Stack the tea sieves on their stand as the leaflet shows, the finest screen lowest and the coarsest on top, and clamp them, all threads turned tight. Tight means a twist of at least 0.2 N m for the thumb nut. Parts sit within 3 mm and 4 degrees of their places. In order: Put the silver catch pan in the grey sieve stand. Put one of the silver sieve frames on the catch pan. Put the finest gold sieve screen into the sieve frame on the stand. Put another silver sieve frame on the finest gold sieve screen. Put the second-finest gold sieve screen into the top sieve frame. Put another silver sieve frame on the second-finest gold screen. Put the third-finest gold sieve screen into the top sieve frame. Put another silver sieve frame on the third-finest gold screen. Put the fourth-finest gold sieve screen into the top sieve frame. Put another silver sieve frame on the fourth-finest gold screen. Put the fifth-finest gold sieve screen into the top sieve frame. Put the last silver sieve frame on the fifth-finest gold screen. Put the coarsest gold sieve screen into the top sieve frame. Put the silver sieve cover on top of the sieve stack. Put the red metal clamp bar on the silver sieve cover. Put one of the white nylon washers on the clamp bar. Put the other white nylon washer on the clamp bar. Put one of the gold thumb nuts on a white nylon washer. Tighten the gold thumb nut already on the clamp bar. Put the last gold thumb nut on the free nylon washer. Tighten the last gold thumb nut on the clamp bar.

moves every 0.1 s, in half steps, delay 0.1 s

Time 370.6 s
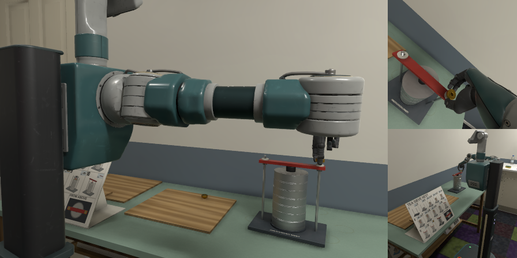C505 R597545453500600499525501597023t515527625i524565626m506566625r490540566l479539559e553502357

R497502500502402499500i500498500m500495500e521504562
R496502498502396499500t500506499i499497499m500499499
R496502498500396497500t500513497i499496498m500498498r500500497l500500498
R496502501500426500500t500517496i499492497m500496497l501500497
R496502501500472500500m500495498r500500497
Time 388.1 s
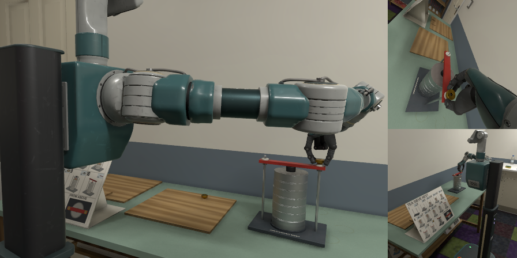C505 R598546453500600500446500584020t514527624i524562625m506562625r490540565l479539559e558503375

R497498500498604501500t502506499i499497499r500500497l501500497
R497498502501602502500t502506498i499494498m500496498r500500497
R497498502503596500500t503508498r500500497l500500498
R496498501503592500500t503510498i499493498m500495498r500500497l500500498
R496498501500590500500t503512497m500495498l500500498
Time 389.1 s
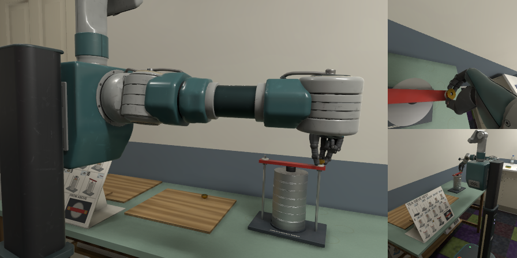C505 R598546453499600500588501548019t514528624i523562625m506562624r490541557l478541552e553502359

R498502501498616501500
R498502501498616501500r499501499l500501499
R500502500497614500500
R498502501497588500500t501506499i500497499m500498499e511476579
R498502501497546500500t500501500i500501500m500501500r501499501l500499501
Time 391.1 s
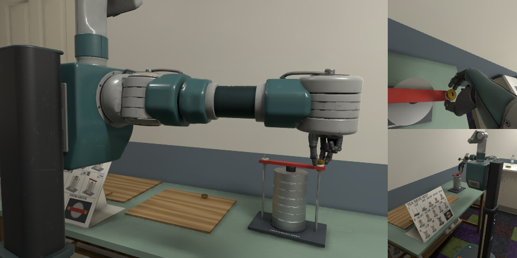C505 R598546453500600499571501570033t515523624i523570625m506571625r490540566l479539559e553502358

R499498498503410498500t500504500i500496500m500496500
R499500498503412498500t500504500m500496500
R497500500502412499500t500504500i500496500m500496500
R496500498502408499500t500501500i500496500m500496500
R497500500500400497500t500498500i500496500m500496500
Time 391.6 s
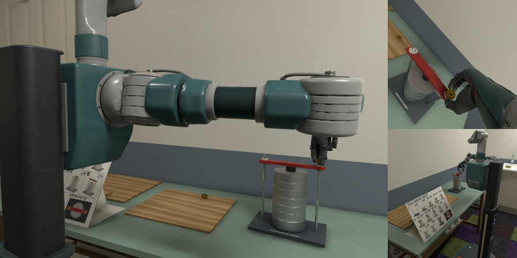C505 R598546453500600500506500600024t515527624i523566625m506566625r490540566l479539559e554502360

R497502500500394497500i500496500m500496500
R496504501500398500500i500501500m500495500e523490602
R496502498500434500500t500502500i500499500m500500499
R499496498499484498500t500508499i500498500m500498499r500500499l500500499
R496500498497544500500t501513497i499495498m500497498r500500497l501500497
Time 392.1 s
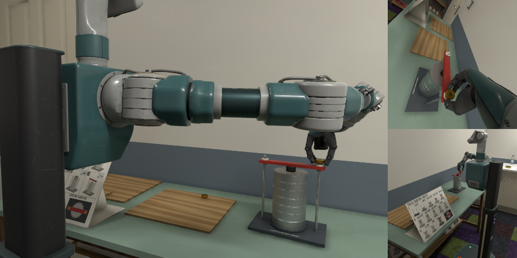C505 R598546453500600501436499577023t515525624i524563625m506562625r490540566l479539559e559502379

R497500500498588501500t501512497i499495498m500495498
R497498500501604502500t502512497i499494499m499493498r500500497l501501497
R497498500501602502500t502513497i499493498m499491497r500500497
R496498501503596500500i499493498r500500497l500500498
R497498502503592500500m500492497r500500497l500500498
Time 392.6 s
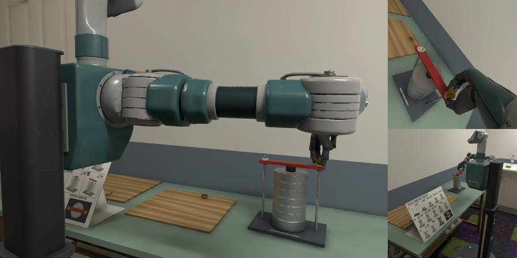C505 R598546453500600499516501599019t514528624i523561625m506562625r490540561l479540555e554502359

R497498502500588500500l500500498
R497498502500588500500r500501497l500501498
R497498502500588500500
R497500502501594502500
R498500501500604503500t504514497r499501499l500501499
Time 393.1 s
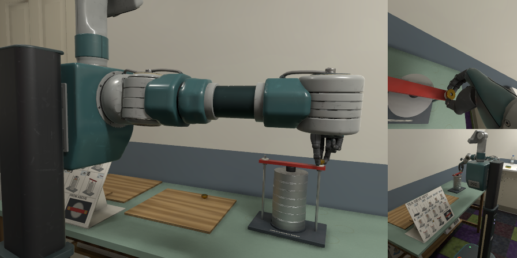C505 R598546453499600500583501556019t514528624i523561625m506562625r490541557l479541552e554502359

R498502501498612501500
R498502501498616501500
R498502501498616501500t503514496r500501499
R498504501498614501500t503513496i499495498m500493497
R498502501497586500500t501507499i500498500m500497499e511482582
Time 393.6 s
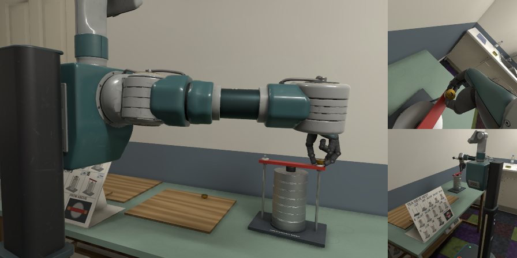C505 R599546453499600501595501467019t515527624i523561625m506561625r490542556l478542551e558503376

R498502501497544500500t501500500i500501500m500501500r500499500
R498502501497516500500t501499500i500501500
Rt501499500i500502500m500501500
R496502501500500500500t500498500i500503500m500502500
R496500501t500497500i500504500m500503500
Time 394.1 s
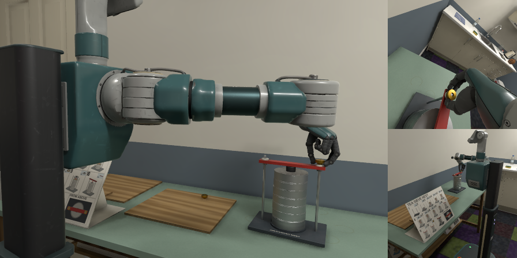C505 R599546453500600500581500441023t514525625i523563625m506564625r490541556l478542551e559501387

Rt500496500i500507500m500508500r500499504l500500502
Rt501498500m500506500r500499503l501498505
Rr500499507l500499503
R497500500500484500500i500502500l500498505
R497500500500440500500r500500504
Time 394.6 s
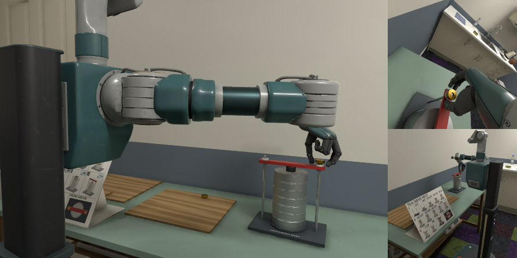C505 R599546453500600500581500442033t515522624i523570625m506571625r490540562l478540555e559501387

R497500500500404497500r500500502l501499503
R494498499502388496500t500501500r500500502
R493498500502386499500
R493496500502386499500l500500501
R496496501502390496500
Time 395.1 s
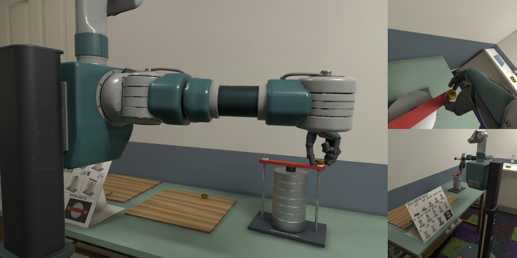C505 R598546453499600499593502536033t515523624i523571625m506571625r490540566l479539559e555501364

R497496500505398496500
R497498500503406498500t500502500m500499500
R499498498503410498500t500505500i500496500m500496500
R499498498503412498500t500505500m500496500
R498500497502412499500t500505500m500496500
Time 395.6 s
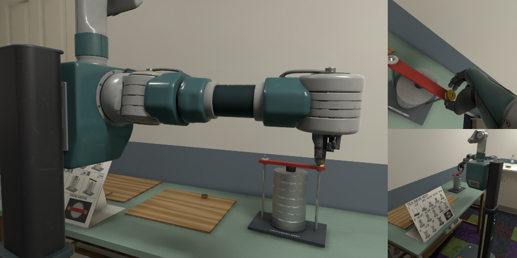C505 R598546453500600499533501594027t516526625i523568625m506568625r490540566l479539560e553502358

R497500500502408499500t499499499i500497500m500496500
R496500501502402499500i500497500m500496500
R496500501500394500500i500497500m500496500
R497502500500394500500t500499500i500496500m501500500e525492604
R496502501502426499500t500499501m500501500
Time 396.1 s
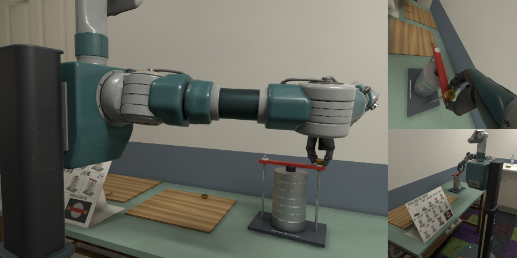C505 R597547453500600500446500584023t515525624i523563625m506563625r490540566l479539560e558503376

R497496500502472499500i500496500
R496498495498532501500t500503500i500501500m500498500
R499498498497582502500t501509498i500498499m500495499r500501498l500500498
R497498500498604501500t501514496i499495498m500493497r500500497l501500497
R497498502500604500500t501513497i499493498m500493497r500500497
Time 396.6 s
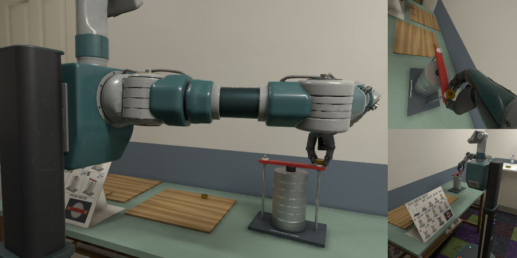C505 R598546453500600499468501595021t515527624i524562625m506563625r490540565l478539559e557502372

R497498502503598500500i499492498m499492497r500500497l501501497
R497498502503592500500t502512497i499493498r500500497
R497498502501588502500r500500497l500500498
R498500501501588502500t503513497r500500497l500500498
R498500501501588502500
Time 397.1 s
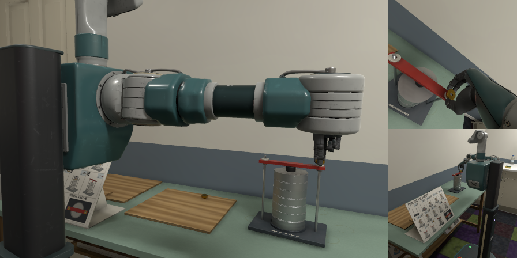C505 R598546453500600500558500582019t514527624i524560625m506561625r490540560l479540554e553501357

R498500501498592501500i499495499r500501497l500501498
R498502501498598501500
R498502501498606501500
R498502501500612503500i499495498r499501499l500501499
R498504501500614503500
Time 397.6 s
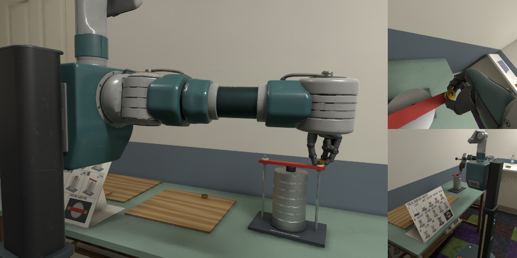C505 R599546453500600501600500504019t514527624i523560625m506561625r490541557l478541552e557502369

R497504500497614502500
R497504500497598502500t502508498i500497499m500496498
R497504500497558502500t500501500i500499500m500499500
R496504501497522502500t500499500i500501500m500501500
Rt500498500i500502500m500501500e503472508
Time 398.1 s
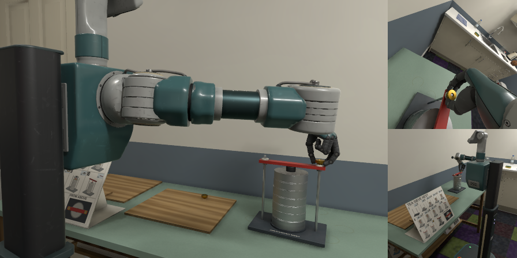C505 R599546453501600501581500442020t513526624i524559625m506562625r490542557l478542551e559504386

Rt501498500i500503500m500502500
R496498498t500497500i500503500m500502500
Rt501496500i500508501m500507500r500500502l500499501
R496500498500496500500t501498500i500508501r500499504l501497503
R496500498502464499500l501498505
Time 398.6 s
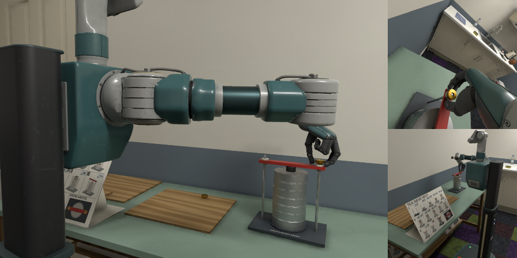C505 R599546453500600500581500442032t514522624i524568625m506570625r490541559l478540553e559501387

R496500501502430499500m501501500r500499506l500500504
R496498498500414497500i500501500l500500503
R494498499500412497500t500504500i500497500m500497500r500500504l501500504
R494498499500410497500t500505500i500494500m500495500
R496498501502416499500m500495500
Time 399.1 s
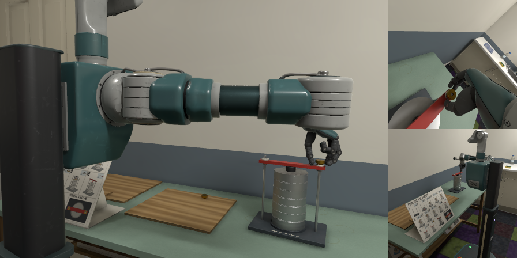C505 R598546453500600499599500510028t515525624i524567626m506568625r490540566l479539559e556501368

R496498501502444499500t500504500i500494500m500495500
R497498500502476499500t500504500i500494500m500495500
R497500500500492500500t500499500i500494500m500495500
R497502500500494500500i500494500m500499500
Rt501514497i499494498m500494498r500500499l500500499
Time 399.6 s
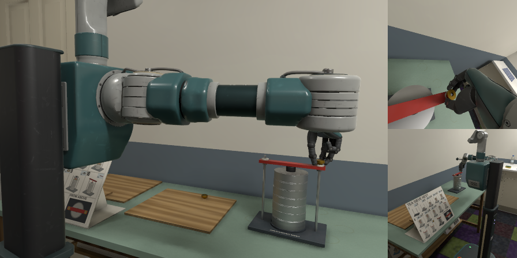C505 R598546454500600500593500537021t515525624i524560626m506563626r490540566l479539560e555501363

R496502498500496500500t503528491i498489495m499489495r500500497l500500497
R496500498500496500500t504536485i497484492m499484492
R497500500500502500500r500500497l501500497
R499500498500534500500i496482493m500483492r500500497
R500500497501568502500t502533486l501501498
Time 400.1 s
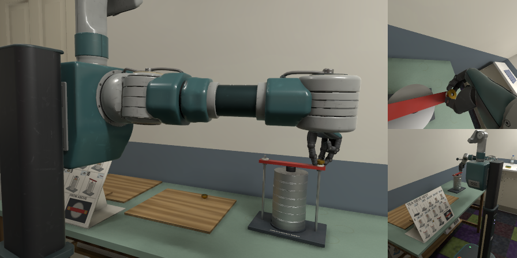C505 R598546453500600500595500530016t516530624i525559625m507562625r490540562l479539556e555501364

R499502498501586502500i496483493r500500497l500500498
R499502498498590501500
R500504497497592502500t505534485m497482491r500501497l500500498
R499504496498586501500
R496502495498556501500
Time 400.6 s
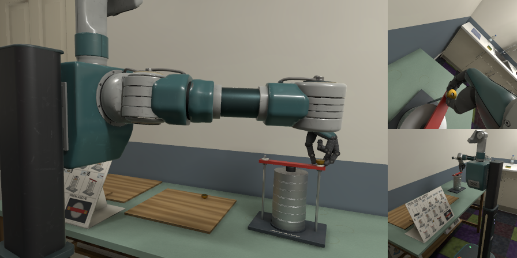C505 R599546454500600501588500453015t513530624i524557625m506563625r490541558l479540553e559503383

R496502495498524501500t507534485i496485494r500501498l500501499
R496502495498508501500
R495502496500504500500t505526490i498488495m500486494r500501499
R495504496500504500500t501509497i500495498m500495498r500500501
R495504496498504501500t499500500i501500500m500501500r500499501l500499501
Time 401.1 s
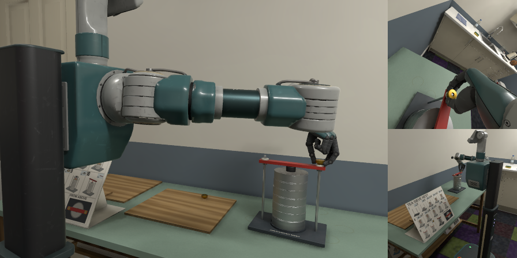C505 R599546453500600500581500442017t514529624i525558625m506563625r490542557l478541552e559503386

R496502498498502501500t499499500i500501500
R496502498t499499500i500502500m500502500
Rt499499500i499502500m500502500
Rt500496500i500507500m500505500r500500501l501500501e502478496
Rt501494500i500511500m500506500r500500503l500500503
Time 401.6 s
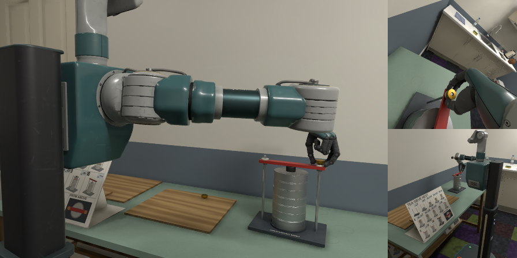C505 R599546453500600499580500441024t513525624i524563625m506566625r490541558l478540553e559502387

Rt501496500i499509500l500500503
Rt501499500i499504500r500501504
Rt501501500r500500504l501500502
R497500500m501500500r500501503
R497500500500480500500r500500502l500500502
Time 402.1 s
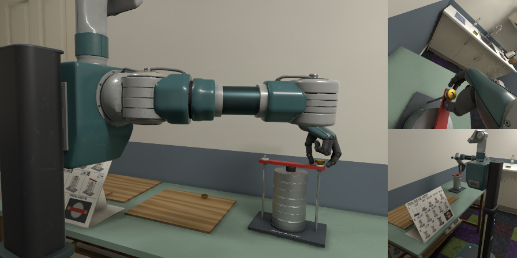C505 R599546453500600500581500441034t515522624i524571625m506571625r490541564l479540557e559501387

R496500501502446499500r500500502l500500502
R496498501502422499500
R497498500500412497500r500499501
R496498501500410497500t500505500i500495500m500495500l501499501
R494498499502410499500
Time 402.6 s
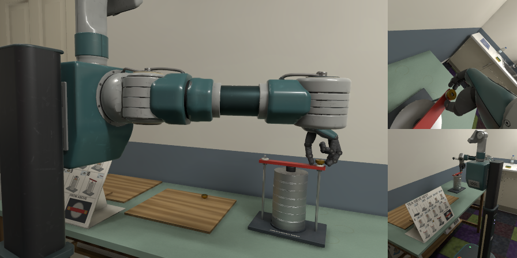C505 R598546453500600499600500502031t515524624i524570626m507570625r490540566l479539559e557501371

R494498499502428499500t500505500i500495500m500495500
R497498500503462498500t500504500i500495500m500495500
R498500501502486499500t500499500i500495500m500495500
R497500500500494500500i500494500m500494500
R497500500500496500500i500494500m500500499
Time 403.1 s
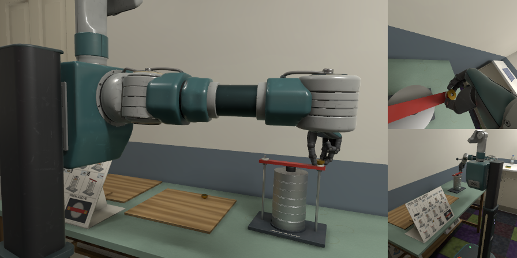C505 R598546454500600499593500536021t515526625i524561626m507563626r490540566l479539560e555501363

R497500500500496500500i500494500
R497502500500496500500t501514497i499494498m499492497r500500499l500501499
R496502498502496499500t502525492i498490495m499487495r500500497l500500497
R496500498500516500500t502523493m499488496
R498502497498552501500t502525491i497489495m499488495r500500497l501500497
